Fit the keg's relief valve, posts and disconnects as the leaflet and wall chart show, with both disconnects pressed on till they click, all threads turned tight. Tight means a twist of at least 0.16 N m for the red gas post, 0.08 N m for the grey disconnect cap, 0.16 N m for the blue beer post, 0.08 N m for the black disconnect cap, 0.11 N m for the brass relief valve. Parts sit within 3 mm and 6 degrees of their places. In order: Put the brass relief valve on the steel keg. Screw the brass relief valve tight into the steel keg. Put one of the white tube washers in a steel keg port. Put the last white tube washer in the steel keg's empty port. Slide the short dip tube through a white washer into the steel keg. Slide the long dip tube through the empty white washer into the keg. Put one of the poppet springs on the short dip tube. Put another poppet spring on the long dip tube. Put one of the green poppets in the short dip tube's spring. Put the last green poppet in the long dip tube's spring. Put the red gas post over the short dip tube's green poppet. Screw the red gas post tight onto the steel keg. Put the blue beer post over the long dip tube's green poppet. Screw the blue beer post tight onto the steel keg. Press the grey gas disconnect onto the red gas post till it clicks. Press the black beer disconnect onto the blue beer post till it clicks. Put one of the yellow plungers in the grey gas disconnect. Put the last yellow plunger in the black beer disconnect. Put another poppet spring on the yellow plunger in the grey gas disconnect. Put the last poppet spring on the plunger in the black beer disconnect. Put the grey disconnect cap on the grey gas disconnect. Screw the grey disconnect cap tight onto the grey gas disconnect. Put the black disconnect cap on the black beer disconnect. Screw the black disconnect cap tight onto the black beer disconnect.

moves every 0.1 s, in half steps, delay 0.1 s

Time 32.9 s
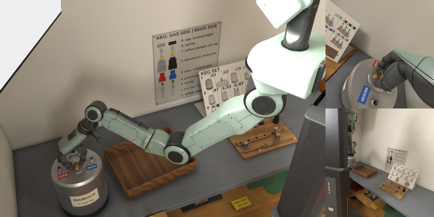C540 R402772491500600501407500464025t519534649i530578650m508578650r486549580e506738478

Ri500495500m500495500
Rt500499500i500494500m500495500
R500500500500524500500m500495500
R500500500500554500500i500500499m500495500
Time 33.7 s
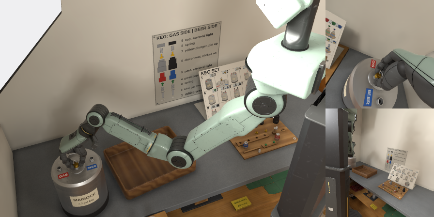C540 R402772491500600499400500501015t519536649i531571651m508570651r486549580e510742473

R500500500503572500500t502513496r500500496
R500500500500572500500r500500497
R500500500501570499500i499492497r500500497
R500500500501572499500r500501497
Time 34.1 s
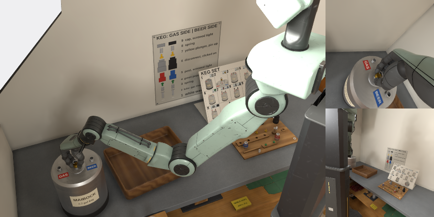C540 R402772491500600499415500553013t519538648i531570650m508570650r486549574e510743466

R500500500501572499500r500501497
R500500500501574499500
R500498500501576499500r500501497
R500498500501572499500
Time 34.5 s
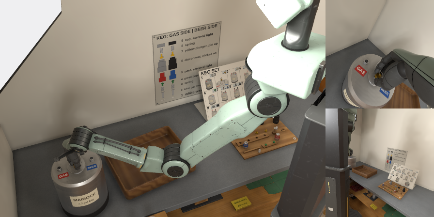C540 R402772491499600499457501590013t519538648i531569650m508569650r486550571e502737460

R499498499503564497500
R500498500501554499500r500501498
R500498500499550499500
R499498499499544499500t502509498i499496499m499496498r500501500
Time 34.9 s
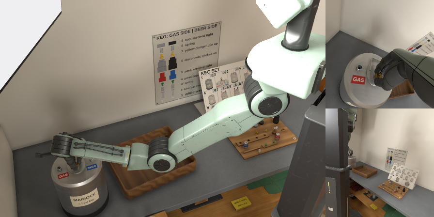C540 R402772491499600500505500600013t518537648i531568650m508569650r486551568e490725458

R499498499501528499500t500502500i500499500m500499500r500499501
R500498500500512500500t500499500i500501500m500501500
R500500500
R500500500499494499500t501499500i500501500
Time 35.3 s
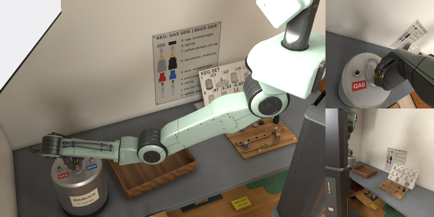C540 R402772491500600500528500596015t517536648i532570650m508571651r486550568e483715458

R500500500499474499500t501499500i500501500m500501500
R500500500500458500500t501496500i500504500m500504500
R501500499501452501500t501496500i500507500m500508499r500499504
R501500499500446500500i499507500r500499506
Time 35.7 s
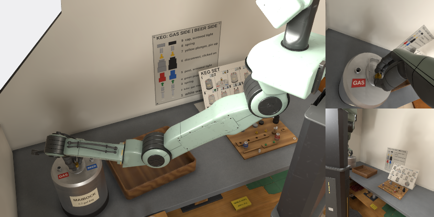C540 R402772491500600500511500599019t518534648i532572650m508573650r486550568e488722458

R501502501500436500500t501500500m500503500r500499507
R500502503499428501500r500499507
R501502501499426501500t500502500
R500500500499426501500r500500503
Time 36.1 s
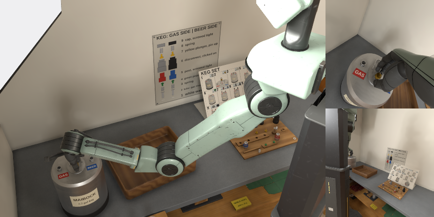C540 R402772491501600500457501590027t519532648i531578650m508579650r486548578e503738461

R500500500499428501500
R500500500499428501500r500500501
R501500501499430501500
R501500501499430501500
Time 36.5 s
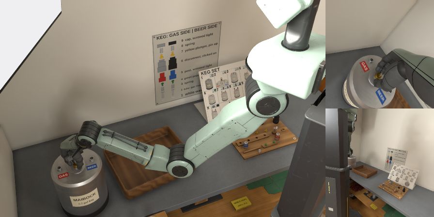C540 R402772491501600500419501558026t519534648i531578650m508579650r486549579e509742465

R499500501499430501500
R500502503497430500500
R499500501497430500500
R499500501497430500500
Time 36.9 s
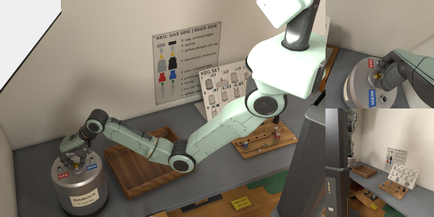C540 R402772491500600501400500501026t519534648i531578650m508579650r486548580e510742474

R500500500497430500500
R500498500497444500500t500503500i500496500m500496500
R501498501497470500500t500504500i500494500m500494500
R501500501499490499500t500504500i500494500m500494500
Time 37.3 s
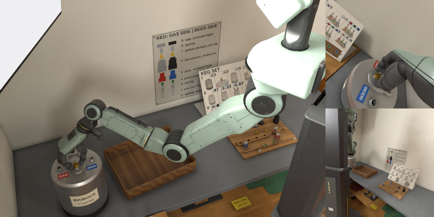C540 R402772491500600501410500457022t519535648i531576650m508576650r486548580e505736480

R500500500499498499500t500504500i500494499m500494499
Rt500499500i500494500m500494500
Ri500499500m500495500
Rt501506499i499498499m500499499r500500499
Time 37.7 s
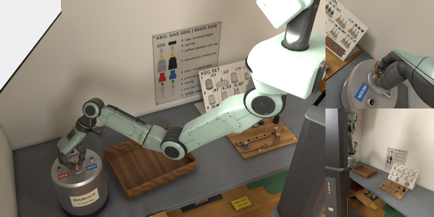C540 R402772491500600500411500455015t519536649i531571650m508571650r486548580e504735480

R503502500500516500500t501513497i499496498m500498498r500500497
R503500500500546500500t501514496i499495498m499497497r500500496
R501500499500564500500t501511497
R499500499500570500500t502511497i499493498m499494497r500500497
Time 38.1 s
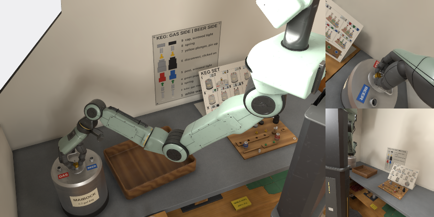C540 R402772491500600500405500470013t519539648i531571650m508571650r486549577e507738478

R499500499503572500500t503512497r500500497
R499500499503570500500r500500497
R499500499501570501500r500501497
R499500499500572500500t503513496r500501497
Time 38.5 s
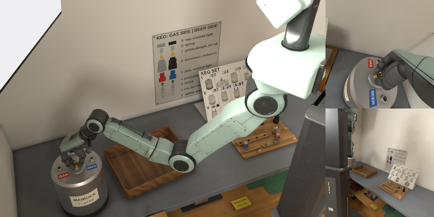C540 R402772491500600499403500524012t518539648i531571650m507569649r487549573e511743470

R499500499501570499500
R499500499501572499500r500501497
R497498500501574499500
R497498500501574499500
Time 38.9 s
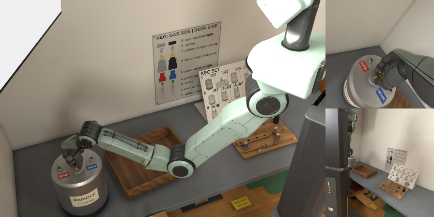C540 R402772491500600499430501571012t518539648i531571650m507569649r486550570e508742463

R497498500501574499500t504513496i498493497r500502499
R497498500503576497500
R497498500503568497500
R497498500501556499500
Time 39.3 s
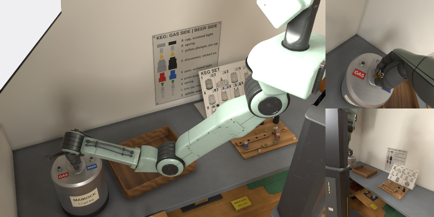C540 R402772491500600499480501598012t518538648i531570650m507569649r486552568e496732459

R499498501500552500500
R499498501500550500500t504511497i499495498m500497499
R497498500501534499500t501504499i500498499m500499499
R499498501501516499500t500499500i500501500m500501500
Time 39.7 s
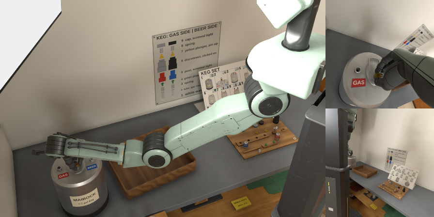C540 R402772491500600500521500598012t518538648i531570649m507569649r486552568e486719458

R499498501
R499498501499498499500i500501500m500501500
R499500501499480499500t501500500i500501500m500501500
R500500500500462500500t501498500i500503500m500503500
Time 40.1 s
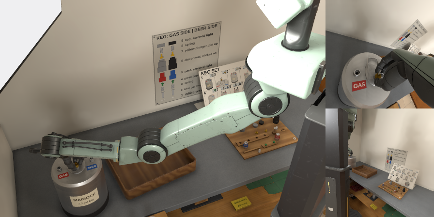C540 R402772491500600500525500597016t517536648i531572649m507571649r486552568e485718458

R501500499500452500500t501497500i500503500m500504500
R501500499500448500500t500497500m500503500
R501500501499440501500t500499500i500503500m500503500r500498504
R500502500499432501500t501501500i500503500m500503500r500499506
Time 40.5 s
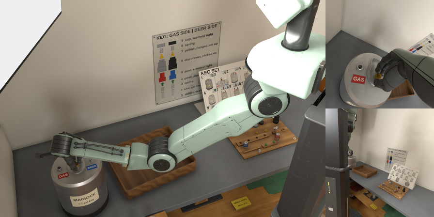C540 R402772491501600500487500599023t518533648i531575649m507575649r486552568e496731459

R500502500500428500500m501503501r500499506
R501500501500426500500r500499506
R501500501499426501500r500498505
R501500501499428501500r500498504
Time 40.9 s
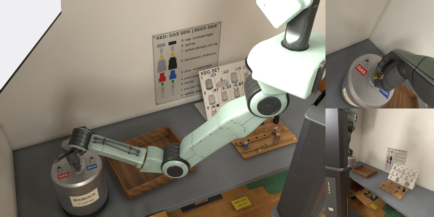C540 R402772491501600500442500582024t519534648i531577649m508578650r487550575e504739461

R500500500499430501500r500499503
R500502500499430501500
R500500500497430500500i500501501
R500500500497430500500
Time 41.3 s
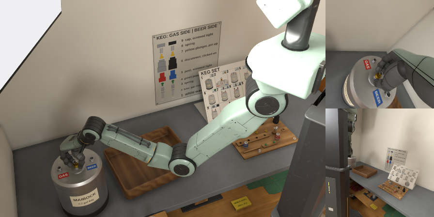C540 R402772491501600501405500532024t519534648i531577649m508578650r487548580e511743469

R499500501497430500500
R499500501497430500500
R499500501497430500500
R501500501497438500500t501501501i500496500m500497500
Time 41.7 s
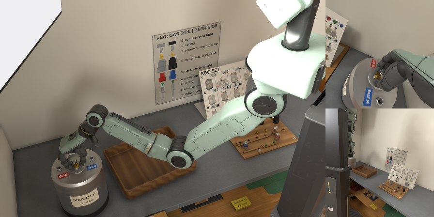C540 R402772491500600501401500485025t519534648i531579650m508578650r487548580e509741475

R501498501497462500500t501504501i500493500m500495500
R500500500496484499500i500493499m500495500
Rt500506500i500493500m500495500
R500500500500510500500t500501500i500496500m500495500
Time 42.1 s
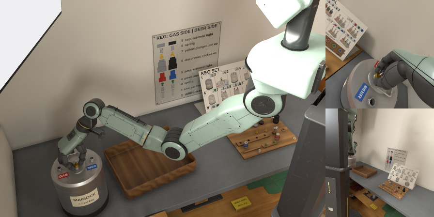C540 R402772491500600500411500455017t520537649i531573650m508574650r487548580e505736480

R500500500500536500500t500501499i499499500m500495500
R501500499500560500500t500505499i499496499m500499500
R501500499500570500500t501511497i499494498m500498498r500500499
R500500500500572500500t502516496i499491497m499495497r500500496
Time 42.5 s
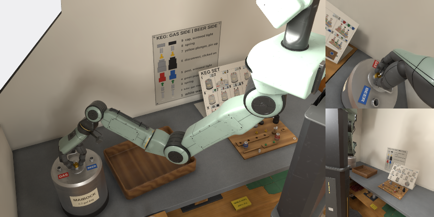C540 R402772491500600500402500479015t519537649i531571651m508570651r487548580e508740476

R500500500501570499500t503518495i498490497m499493496
R499500499501570499500r500500496
R499500499503570500500r500500497
R499500499503570500500m500494498r500500497
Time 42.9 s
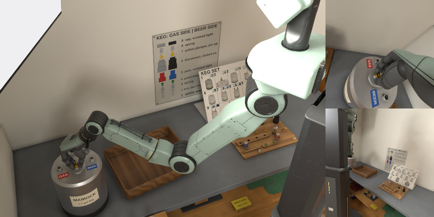C540 R402772491500600499408501539012t518539649i532570651m508569649r487549575e511743467

R499500499501572499500t504517495r500501497
R497500500501574499500
R497500500501574499500r500501497
R499500499501574499500
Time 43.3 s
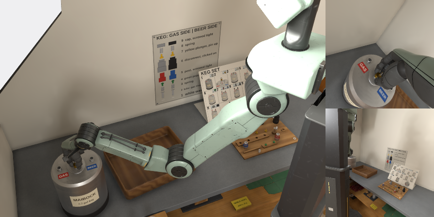C540 R402772491500600499443501582012t518539649i532569651m508569649r487550572e504739461

R497500500501576499500t505517495r500501497
R497500500501570499500
R497498500501560499500
R497498500501554499500r500501499
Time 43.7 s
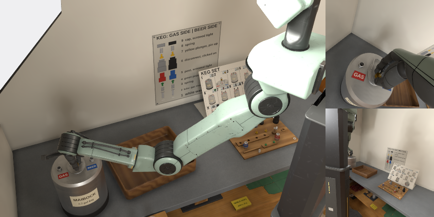C540 R402772491499600499488501599012t518539649i531569651m508569649r486550568e495730458

R497500500500550497500t505516496m500495498
R499500501500538497500t502508498i499496499m500498499
R499500501500522500500t500499500i499500500m500499500r500499501
Ri500501500m500501500
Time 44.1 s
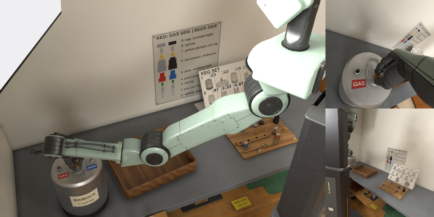C540 R402772491500600500526500596013t518538649i532570651m508570650r486551568e484716458

R499500501499502499500
R497500500499486499500t501500500i500501500m500501500
R499500499500466500500t501499500i500502500m500502500
R501500499500454500500t501496500i500506500m500505500r500500501
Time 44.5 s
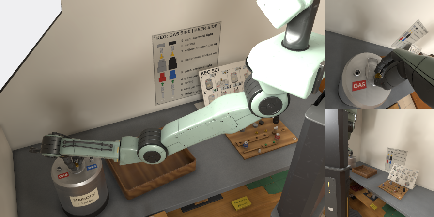C540 R402772491500600500520500598016t517536649i531571651m508571650r486550569e487721458

R501500499500450500500t502494499i500508499m500508499r500499505
R501500501500444500500t501497499i499506499r500499506
R501502501500432500500t501501499i499502499m500503500r500499507
R501502501500426500500t500502500m500500501r500499506
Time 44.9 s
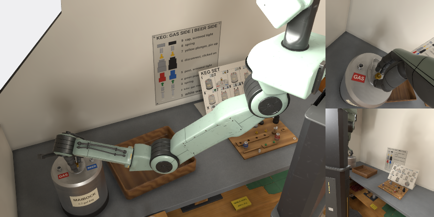C540 R402772491500600500479500598028t519532648i531579650m508579649r487549574e498734459

R501500501500426500500
R500500500499426501500t500501500
R500502500499428501500r500500501
R500502500499430501500
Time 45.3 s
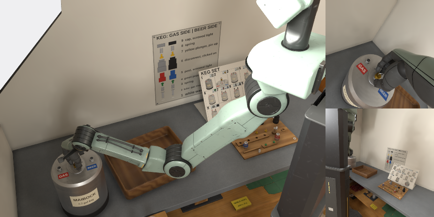C540 R402772491501600500429500570026t519533648i530578650m508579650r487548579e508742464

R500500500499430501500
R501500501497430500500
R501500501497430500500
R499500501497430500500
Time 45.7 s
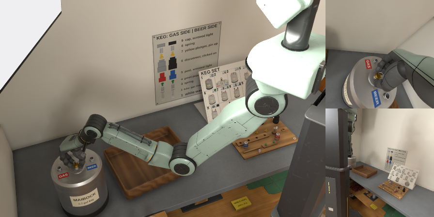C540 R402772491501600501404500530026t519534648i530578650m508579650r487548579e511744469

R499500501497430500500
R499500501497430500500
R500500500497432500500m500498499
R500498500497454500500t500504500i500497500m500495499
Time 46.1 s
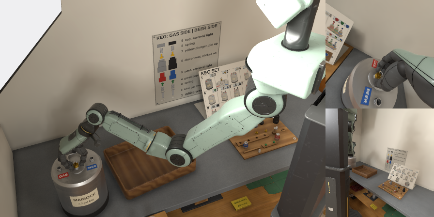C540 R402772491500600501405500469026t519534648i530578650m508579650r487548579e506738478

R500500500499480499500m500495500
R501500499499494499500t500504500i500496500m500496500
Rt500499500i500496500m500496500
Ri500496500m500495500
